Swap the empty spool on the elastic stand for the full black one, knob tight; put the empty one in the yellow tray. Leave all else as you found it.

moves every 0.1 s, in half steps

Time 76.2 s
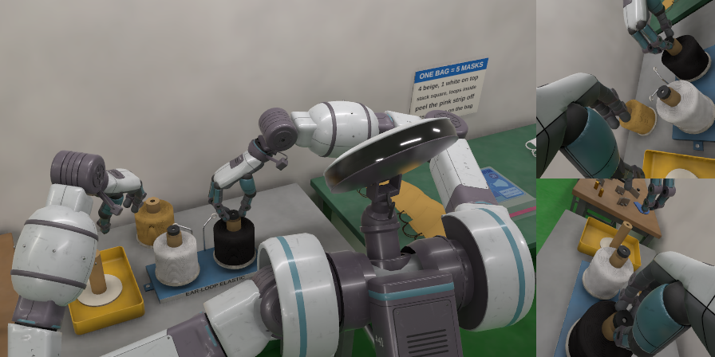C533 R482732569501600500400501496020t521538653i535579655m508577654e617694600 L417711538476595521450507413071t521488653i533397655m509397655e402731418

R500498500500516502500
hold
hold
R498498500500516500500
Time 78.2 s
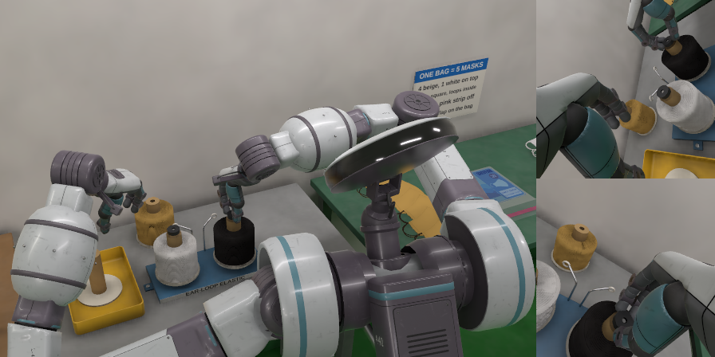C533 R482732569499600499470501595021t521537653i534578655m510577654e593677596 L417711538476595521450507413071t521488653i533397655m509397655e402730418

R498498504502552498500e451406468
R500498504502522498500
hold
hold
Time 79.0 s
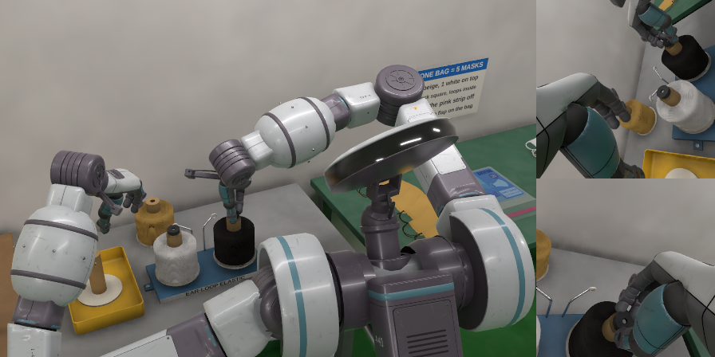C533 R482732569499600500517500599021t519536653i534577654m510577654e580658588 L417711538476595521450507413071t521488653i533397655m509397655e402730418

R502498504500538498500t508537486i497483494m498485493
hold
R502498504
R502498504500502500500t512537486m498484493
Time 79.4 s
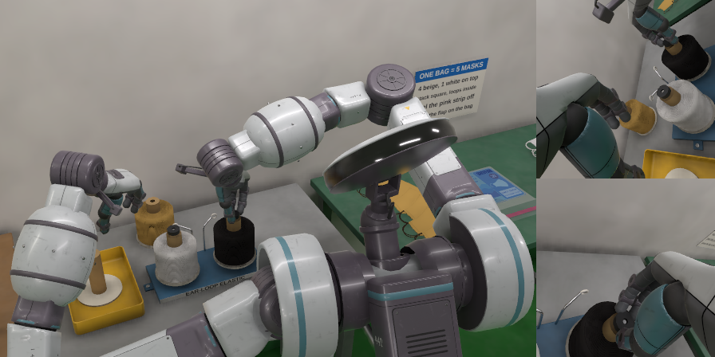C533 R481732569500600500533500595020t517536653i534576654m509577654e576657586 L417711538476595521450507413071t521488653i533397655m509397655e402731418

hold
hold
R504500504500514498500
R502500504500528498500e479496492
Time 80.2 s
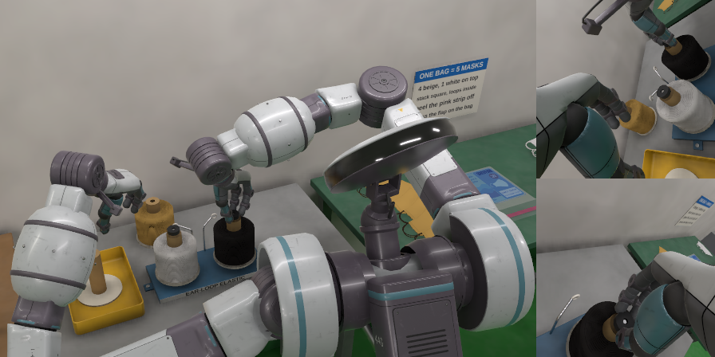C533 R481732569499600500554500584021t517536653i534576654m508577654e571658585 L417711538476595521450507413071t521488653i533397655m509397655e402730418

Rt514538485
hold
R504500504498506498500t515543482i496482493m500482492
R502500504498526498500t515546479i496480491m499480490
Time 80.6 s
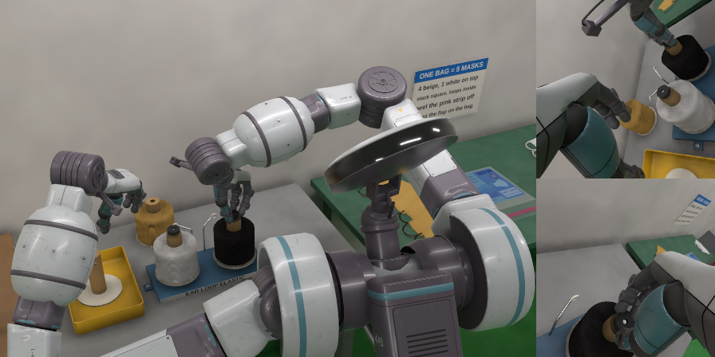C533 R482732569500600500556500583021t517536653i534576654m509577654e571658584 L417711538476595521450507413071t521488653i533397655m509397655e402730418

R502500504500548500500t516547479m499480490
R502500504500560500500e469500486
R504498504500558498500i496481492m499479490e473488482
R504498504500540498500t519546478
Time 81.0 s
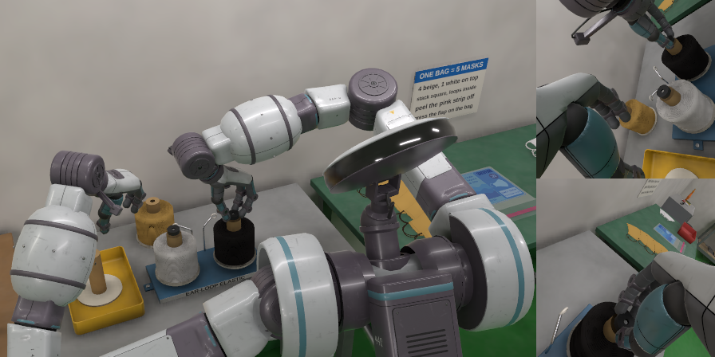C533 R481732569500600501582500557018t517537653i534573653m508577654e565658582 L417711538476595521450507413071t521488653i533397655m509397655e402730418

hold
hold
Rt518545479
R506498502t514535487i497487495m500484493
R506498502498500500500t505512497i499495498m500494498
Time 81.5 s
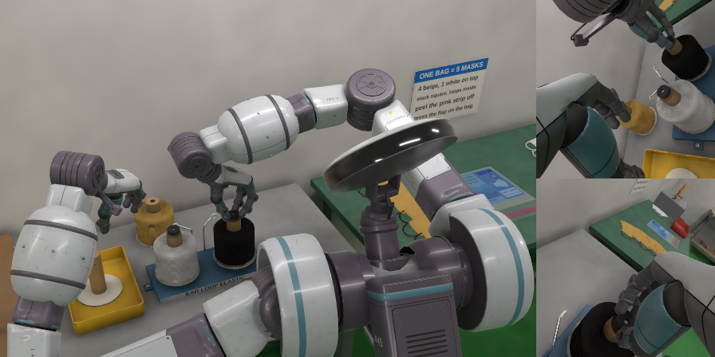C533 R481732569500600501584499555018t517537652i534573653m507577654e564658581 L417711538476595521450507413071t521488653i533397655m509397655e401731418

R506498502498496500500t500499500i500501500m500500501
R506498502498490500500m500501500
R504500500498482498500t501501500i500502500
R502500500498468498500t501502499m500502499e514490503
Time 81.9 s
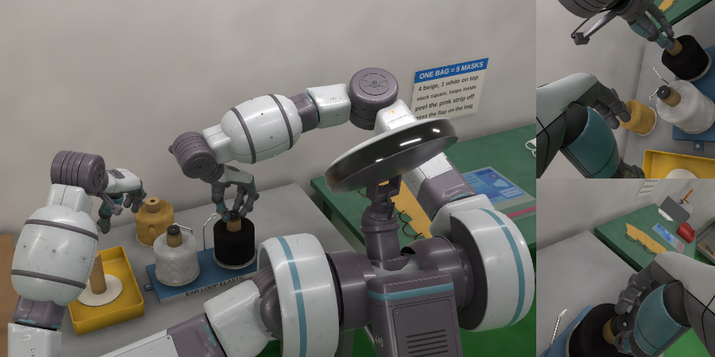C533 R482731570500600501580500561024t517532653i534575653m507578654e566658582 L417711538476595521450507414071t521488653i533397655m509397655e402731419

R500500498498454500500t500501499i500503500m500503500
R502500498498432500500t501497499i500508501m500507500
R504502498498414500500t503493499i500512501m501510500e560484518
R504500500500402500500t504492500i499512501m501509500
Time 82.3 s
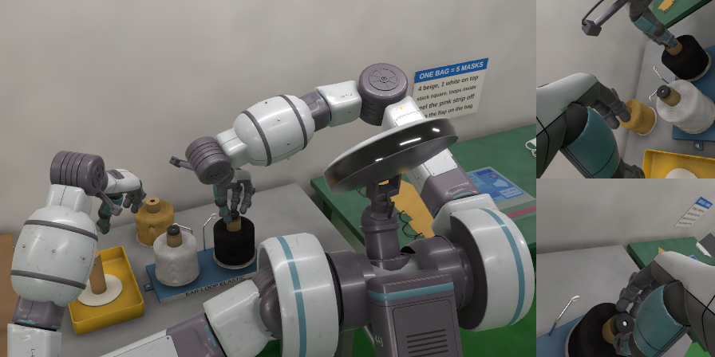C533 R482732569500600500546500589034t519529652i534582654m508585654e573655584 L417711538476595521450507414071t521488653i533397655m509397655e402731418

R502500500500400500500e588490525
R502500498498398500500t501499501m501502500
R502502498498398500500e603516530
R502502498498398500500
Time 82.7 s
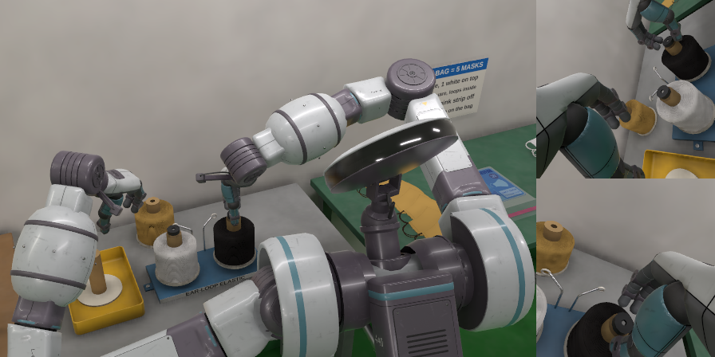C533 R482731569501600501479500598045t521525653i533590654m509590654e590655589 L417711538476595521450507414071t521488653i533397655m509397655e402731418

R502500500498406500500e602534528
R502500500498438502500
hold
R498502496498494502500
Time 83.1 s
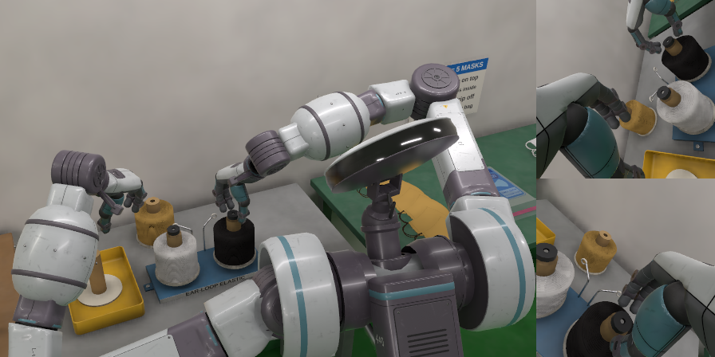C533 R482731570500600501439500579045t521525653i533590654m509590654e604660593 L417711538476595521450507413071t521488653i533397655m509397655e402731418

hold
hold
R502500502
Rt500505500i500498500m500497500
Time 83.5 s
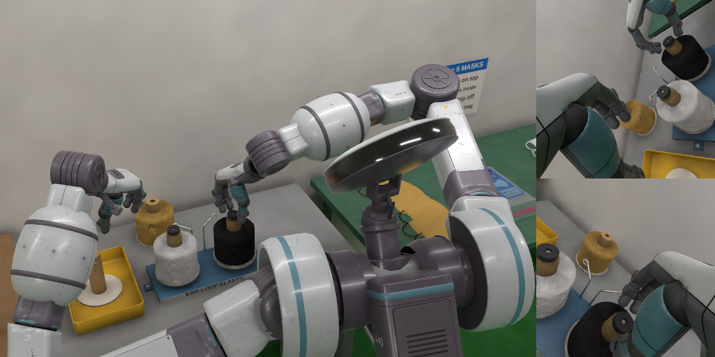C533 R482731569500600500438500579044t521525653i533590654m509590654e604660593 L417711538476595521450507413071t521488653i533397655m509397655e402730418

Rt500506500i500496500m500495500
Rt500506500
Rt500505500i500496500m500495500
Rt500504500i500496500m500495500
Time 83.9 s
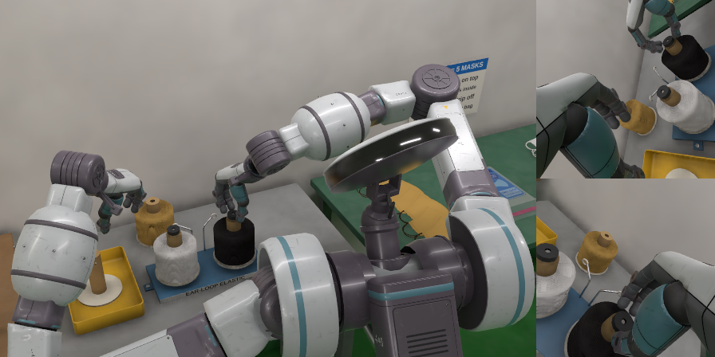C533 R482731569500600500438500579033t521532653i533586654m509585654e604660593 L417711538476595521450507413071t521488653i533397655m509397655e402730418

Rt500504500i500496500
Rt500504500i500496500m500495500
Rt500499500i500496500m500495500
Ri500496500
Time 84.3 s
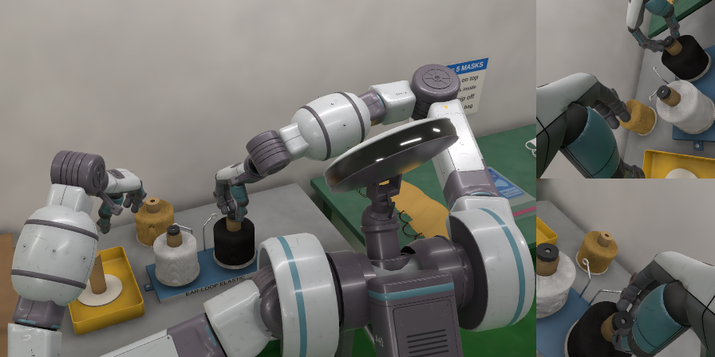C533 R482731569500600500438500579026t521534654i533581654m509579654e604660593 L417711538476595521450507413071t521488653i533397655m509397655e402730418

Ri500501500m500495500
Rm500495500
Rm500498500
Rt501514497i499493499m499495498
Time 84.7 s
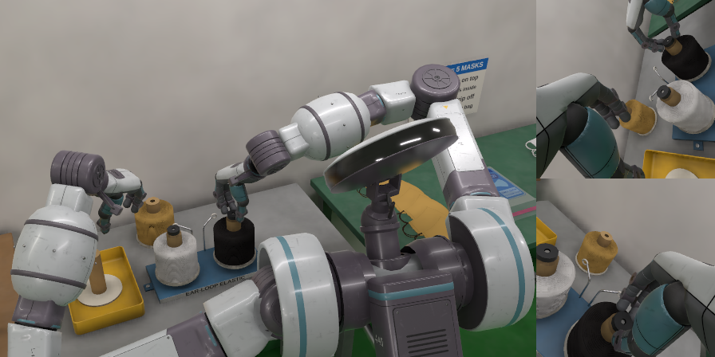C533 R482731570500600500438500579026t521532653i533582654m509575655e604660593 L417711538476595521450507413071t521488653i533397655m509397655e402730418

Rt502523493i499488497m499491495
R500500498500510500500t502522494
R500500500500526500500t502524493i499488497m500489495
R498500500500550500500t503528491i498486496m499487494e447474484
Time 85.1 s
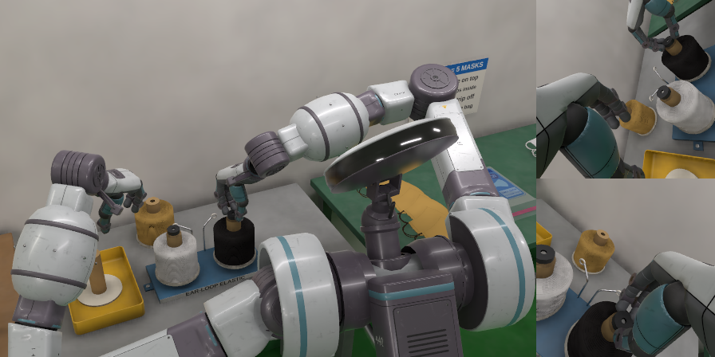C533 R482732569499600500445500583021t520536653i534579654m509575654e602660593 L417711538476595521450507413071t521488653i533397655m509397655e402730418

R498500500500574498500t504530489i497485495
R498500500500588498500t507535487i497484494m499484492e406468471
R500500502502594498500t511538485i497484494m499481491
R502498502502576498500t516542482i497483494m499478489
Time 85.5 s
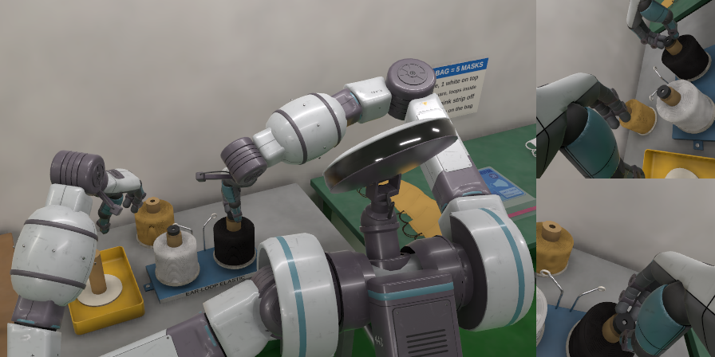C533 R482732569499600499498501600017t511538651i534575653m509575654e586655588 L417711538476595521450507413071t521488653i533397655m509397655e402730418

R500498500502540498500t519541482i497484494
Rt522540483i496483493
hold
Rt524540483
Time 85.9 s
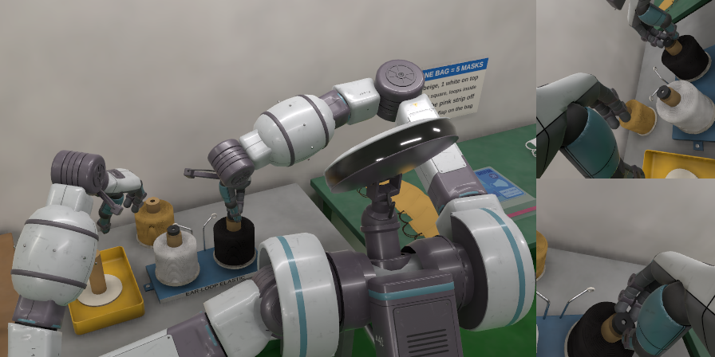C533 R482732569500600500514500599015t509539651i535575653m510574653e581655587 L417711538476595521450507413071t521488653i533397655m509397655e402730418

hold
Rt519531490i497486495m497485493
R498496500t507511498i499495499m499495498
R498490500t500499500i500501500m501500500
R498480502m501501500
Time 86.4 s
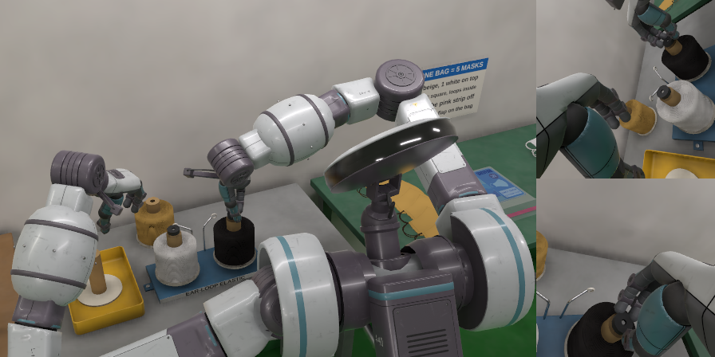C533 R482731569500600500514500599018t508538651i535576654m510576654e581654587 L417711538476595521450507413071t521488653i533397655m509397655e402730418

R500466502i499501500
R508442499502502502500t501499500i500501500m500501500e515466489
R520426498505502508500t505496501i500505500m500505500e535456489
R544418499511500515500t508493502i500509501m500509501
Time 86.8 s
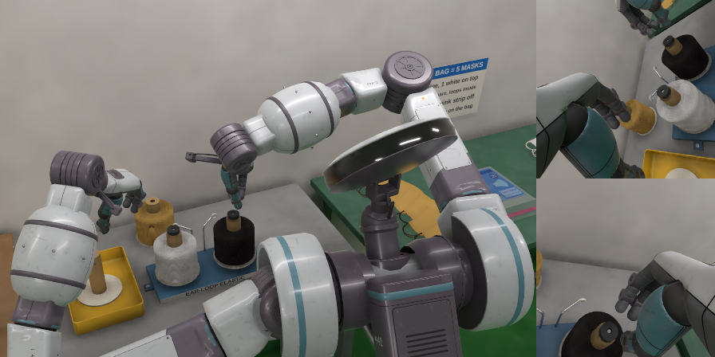C533 R484719570496600503516498599022t511536651i535579654m510578654e585649585 L417711538476595521450507413071t521488653i533397655m509397655e402730418

R566428501518500523500t509490502i499512501m499511501
R576442502520500527500t507489502i499513501m499512501
R572458502520500525500t504491501i499510500m499510500e592476499
R554472502515500517500t503494500i500505500e568482497
